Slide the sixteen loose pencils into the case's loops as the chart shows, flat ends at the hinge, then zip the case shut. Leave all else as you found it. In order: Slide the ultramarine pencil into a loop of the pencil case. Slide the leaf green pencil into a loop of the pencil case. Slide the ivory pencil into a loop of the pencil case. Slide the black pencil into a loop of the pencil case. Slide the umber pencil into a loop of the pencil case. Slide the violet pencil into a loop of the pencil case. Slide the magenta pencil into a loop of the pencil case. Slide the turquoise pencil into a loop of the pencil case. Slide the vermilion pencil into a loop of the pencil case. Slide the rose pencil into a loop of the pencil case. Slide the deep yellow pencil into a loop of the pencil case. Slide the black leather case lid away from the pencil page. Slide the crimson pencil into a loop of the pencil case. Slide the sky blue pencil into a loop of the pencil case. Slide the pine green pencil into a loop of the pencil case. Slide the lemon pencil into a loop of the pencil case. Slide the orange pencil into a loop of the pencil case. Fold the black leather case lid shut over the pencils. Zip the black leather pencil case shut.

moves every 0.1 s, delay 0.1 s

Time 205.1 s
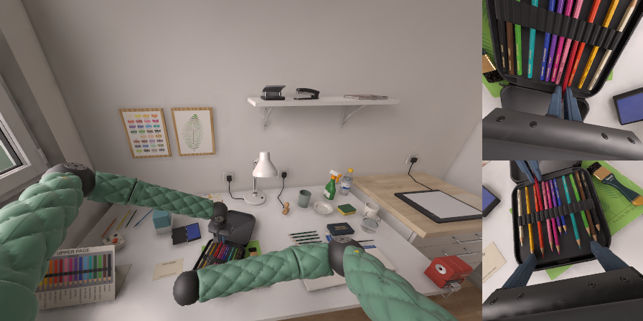C526 R467688353517582554595500469104e581627335 L474687399504599512405500530007e370569354

L497499488499500500500
L497499486
R501509499 L497499486
L496500486
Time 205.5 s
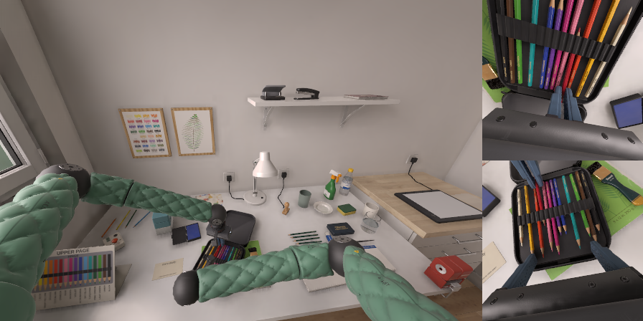C526 R467688353517583554595500469104e581627335 L473687395504599511405500530007e368569352

L497499486
L497499485
L497499486499500501500
L497499486
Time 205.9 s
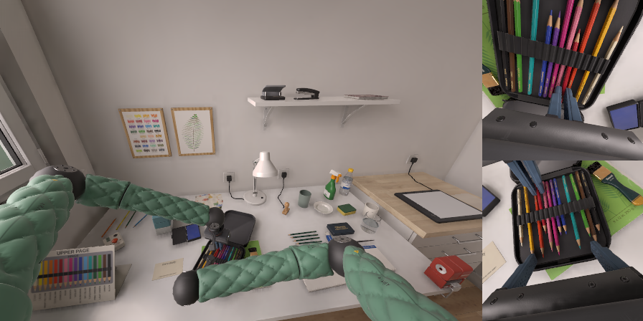C526 R467688353517583554595500469104e581627335 L471687390504599512405500530007e365569351

L497499486
L496499486499500500500
L497499487
L498498491
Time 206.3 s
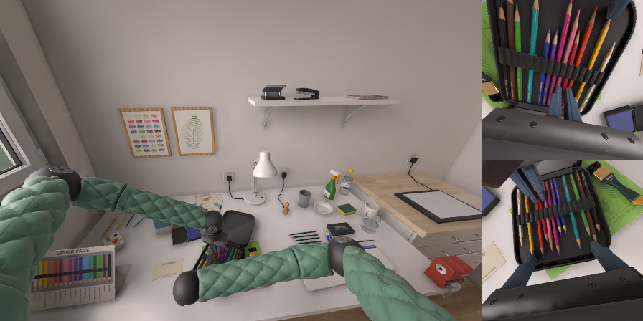C526 R467688353517583554595500469104e581627335 L470687385503599511405500530007e363569349

hold
hold
hold
L501498499500500500500
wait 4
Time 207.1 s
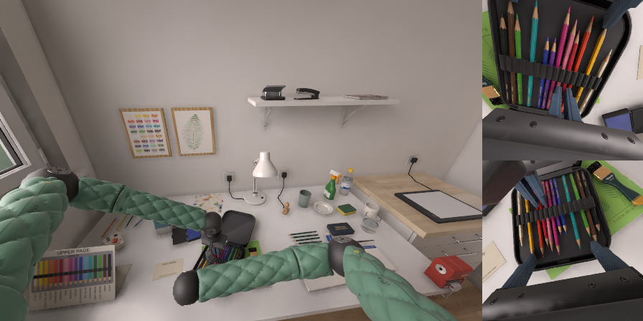C526 R467688353517583554595500469104e581627335 L470687383503599510405500530007e362570349

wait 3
L501499499500500500510
L501499499500500500509
hold
hold
L500497499
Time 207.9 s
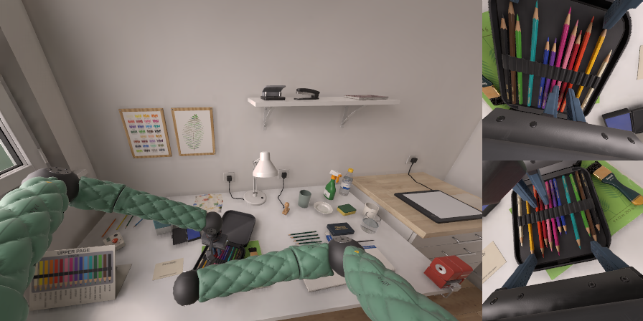C526 R467688353517583554595500469104e581627336 L470687383503599510405500530016e362570349

L500489499
L499481501500499500510
L496474508499494500500
L492475518499488501500
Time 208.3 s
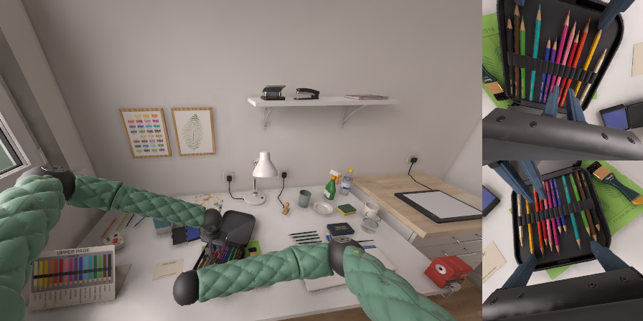C526 R467688353517583554595500469104e581627335 L469682384503599510404500529016e361568348

L486482534498480501500
L481493546497473500500e506500504
L478500553497469500500e509505506
L477501556498467500500e512507508
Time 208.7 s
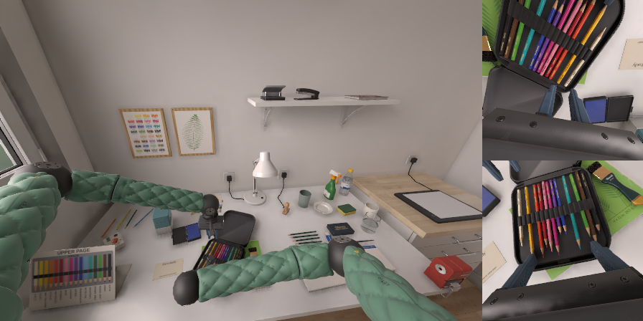C526 R467688353517583554595500469104e581627336 L462677400500600507400500496026e360565348

L476501555498467500500e511509507
L475500557498466499500e513510508
L473501553498466499500e516511510
L470501552498464499500e514513508
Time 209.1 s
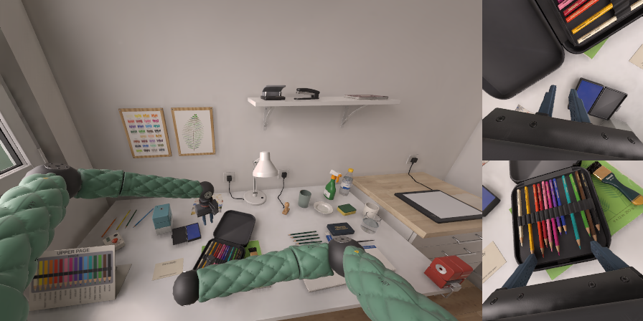C526 R467688353517583554595500469104e581627335 L452678424499600502414500449026e364567350

L467501549498464498500e514515508
L465501545499465498500e513515507
L462500542499465498500e512512505
L459501537499464497500e510513504
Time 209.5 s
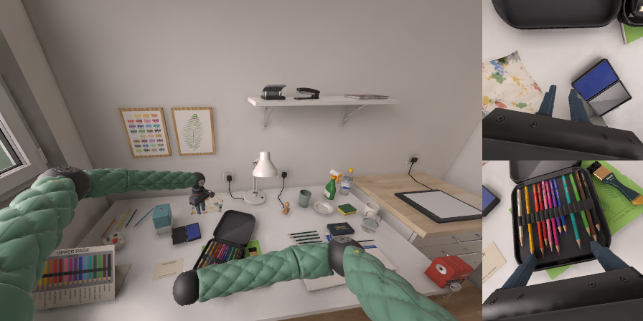C526 R467688353517583554595500469104e581627335 L437679445502600499452500412026e367571352

L456500533500464497500e507515503
L453501528501465498500e504515501
L448501524501465498500e502513500
L446500520501465497500e501512500
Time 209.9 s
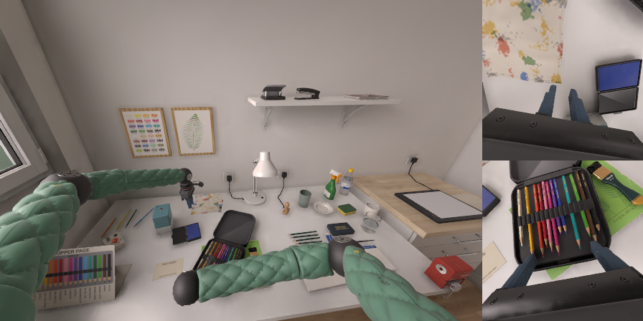C526 R467688353517583554595500469104e581627335 L418680459507600500503500400026e368575351

L442500516501464497500e497513496
L439501511502464497500e494511495
L439501507502466498500
L438500506502467498500
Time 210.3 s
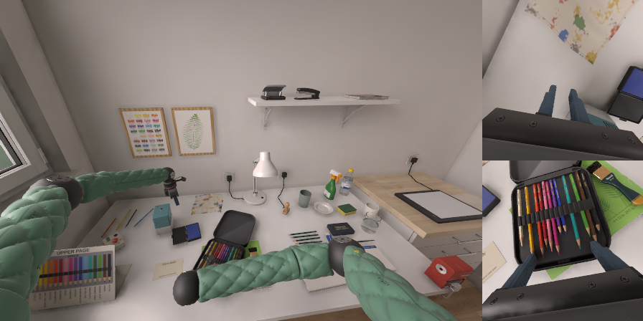C526 R467688353517583554595500469104e582627335 L392681466510599506553499415026e363577348

L438500505503467498500
L439500504503467499500e499510499
L442501504502469499500e505510501
L453500504502474499500e509513504
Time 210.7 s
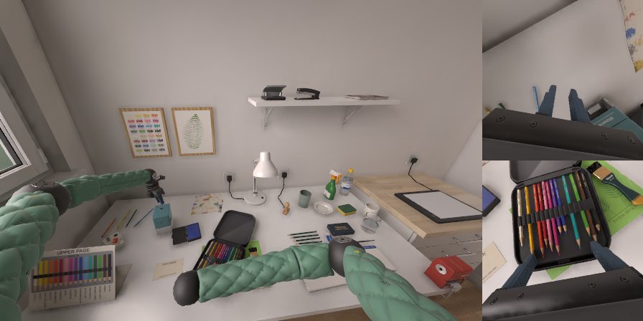C526 R467688353517583554595500469104e582627335 L366682469508599513587499451026e357579343

L464503502502481500500e511515506
L479503501502489501500
L492502499501495501500
L498500498
